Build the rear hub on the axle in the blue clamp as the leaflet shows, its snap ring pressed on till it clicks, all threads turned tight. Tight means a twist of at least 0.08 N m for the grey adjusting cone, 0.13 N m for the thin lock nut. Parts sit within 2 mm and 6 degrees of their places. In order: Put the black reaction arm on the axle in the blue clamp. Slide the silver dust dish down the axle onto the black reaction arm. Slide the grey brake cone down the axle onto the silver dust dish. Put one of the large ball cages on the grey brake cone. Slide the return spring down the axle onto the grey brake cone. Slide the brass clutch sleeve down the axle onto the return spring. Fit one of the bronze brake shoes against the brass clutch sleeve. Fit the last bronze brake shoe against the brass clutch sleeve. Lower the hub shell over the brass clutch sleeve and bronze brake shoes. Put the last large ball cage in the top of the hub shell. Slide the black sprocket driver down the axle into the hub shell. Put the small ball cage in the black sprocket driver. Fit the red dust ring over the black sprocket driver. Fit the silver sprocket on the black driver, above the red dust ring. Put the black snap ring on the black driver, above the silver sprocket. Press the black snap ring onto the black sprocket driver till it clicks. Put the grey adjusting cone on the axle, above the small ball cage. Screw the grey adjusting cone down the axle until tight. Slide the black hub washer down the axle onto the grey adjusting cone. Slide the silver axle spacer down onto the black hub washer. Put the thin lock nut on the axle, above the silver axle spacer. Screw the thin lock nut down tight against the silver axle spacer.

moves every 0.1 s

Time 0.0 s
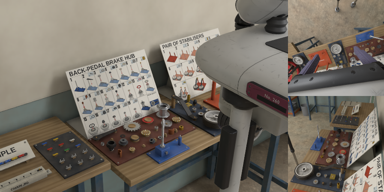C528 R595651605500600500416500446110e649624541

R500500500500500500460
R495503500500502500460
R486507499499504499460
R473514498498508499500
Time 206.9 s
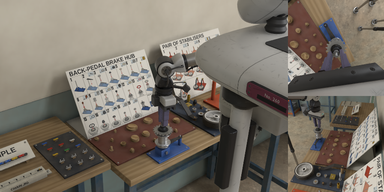C528 R521701579500600499538499407025e609623581

hold
R500500500500488500500
R500500500500466500500
R500500499500450500500
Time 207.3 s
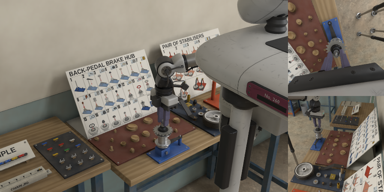C528 R521701579500600499564500423024e609624581

R500500499500444500500e503516504
R500500500500444500500
R500500500500444500500
R500500500500444500500
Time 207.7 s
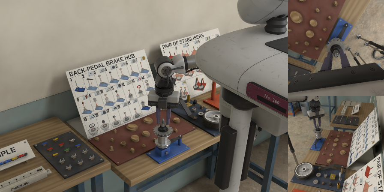C528 R521701579500600499600500493024e610630583

R500500500500443500500
R500500500500443500500
R500500500500444501500e502514502
R500500500500444501500
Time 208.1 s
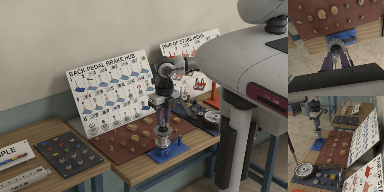C528 R521701579499600500574501567024e611635584

R500500500500444500500
R500501500500444500500
R500501500500444500500
R500500500500444500500e501512502
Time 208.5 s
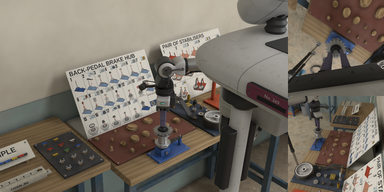C528 R522701579499600500514500599024e611640584

R500500499500443500500
R500500500500443500500
R500500500500444500500
R500500500500444500500
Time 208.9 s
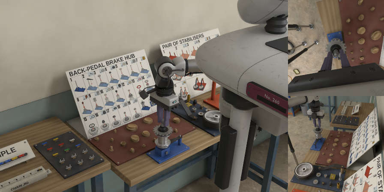C528 R522701579500600500430500572024e611644585

R500500499499444500500
R499500500499444500500
R500500500500444500500e498510501
R500500500500443500500
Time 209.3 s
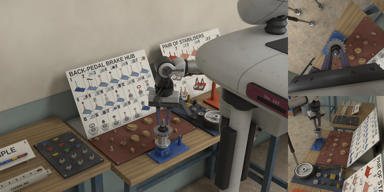C528 R521701579500600500400500510024e611648585

R500500500500443500500
R500500500500444500500
R500500500500444500500
R500500500500456500500
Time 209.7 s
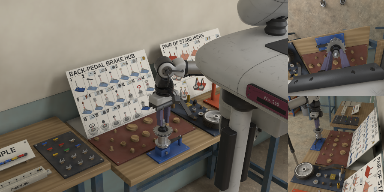C528 R522701579500600500431500428024e611651586

R500500500500477500500
hold
hold
R500500500500500500486
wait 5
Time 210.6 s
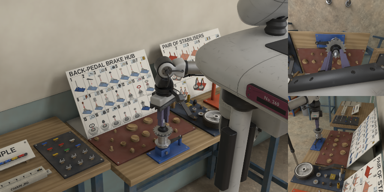C528 R522701579500600500439500421024e610651586

hold
hold
hold
hold
R499500500500512500500
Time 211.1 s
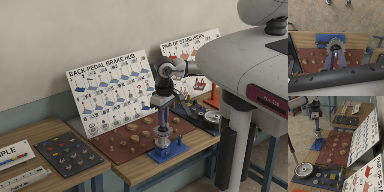C528 R522701579500600500439500421016e610651586

R499500500500534500500
R500500500500550500500
R500500500500556500500e501494499
R500500500500556500500
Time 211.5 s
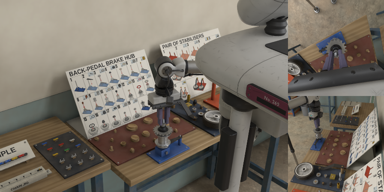C528 R522701579500600499405499469016e611649585

R500500500500556500500
R500500500500557500500e500493499
R500500500500557500500
R500500500500556499500
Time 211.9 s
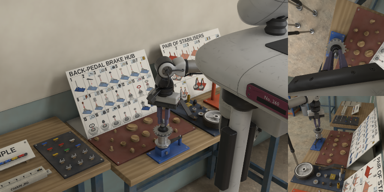C528 R522701579499600499412500548016e611646585

R500500500500556499500e500493500
R500500500500557500500
R500500500501557500500
R500500500501556500500
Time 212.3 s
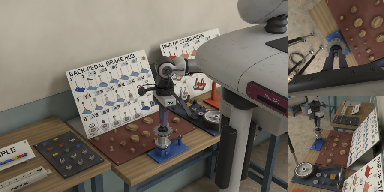C528 R522701579499600499474500596016e611643585

R500500500500556499500
R500500500500556500500
R500500500500557500500e499493499
R500500500500557500500
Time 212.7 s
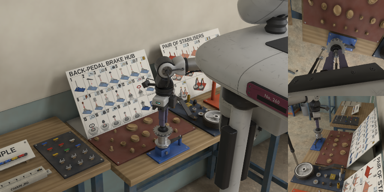C528 R521701579499600500551501586016e611639584

R500500500500556500500
R500500500500556499500
R500500500500556499500
R500500500500557500500
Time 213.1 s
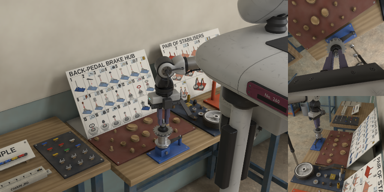C528 R521701579500600499597501523016e611634583

R500500500501557500500
R500500500500556500500
R500500500500556500500e498489497
R500500500500556500500
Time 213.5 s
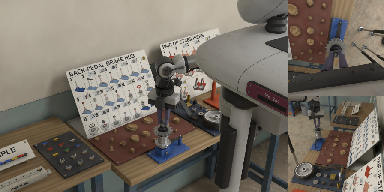C528 R521701579499600500589501454016e610628582

R500500501500557499500
R500500501500545499500
R500500501500523500500
hold
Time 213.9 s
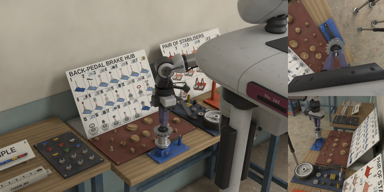C528 R521701579500600500538500407016e609623581

hold
R500500501500500500510
R500500501500500500508
hold
hold
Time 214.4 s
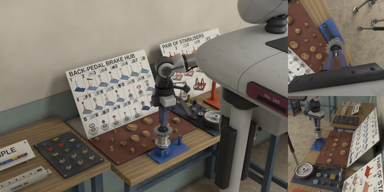C528 R521701579500600499537500407023e609623581

R500500500
hold
R500500499500496500500
R500500500500477500500
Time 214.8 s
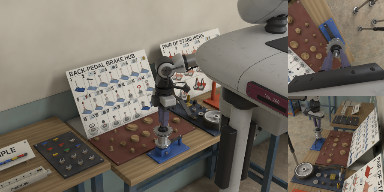C528 R521701579500600500539500408024e609624581

R500500500500457500500
R500500500500446500500e503516504
R500500500500444500500
R500500500500444500500
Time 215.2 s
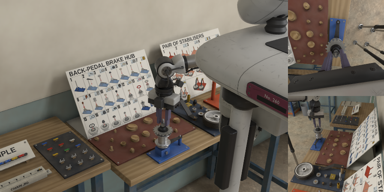C528 R522701579500600500589500454024e610629582

R500500500500444500500
R500500500500443500500
R500500500500443500500e502514503
R500500500500444500500
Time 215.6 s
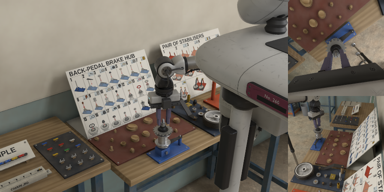C528 R522701579500600500595500532024e611634583

R500500499500444500500
R500500500500444500500
R499500500500444500500
R500500500499444500500
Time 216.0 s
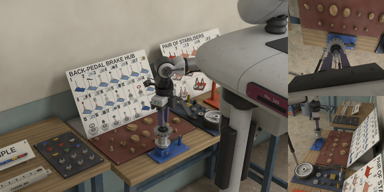C528 R522701579500600500552500586024e611639584

R500501500499443500500
R500501500500443500500e502513502
R500500500500444501500
R499500500500444500500
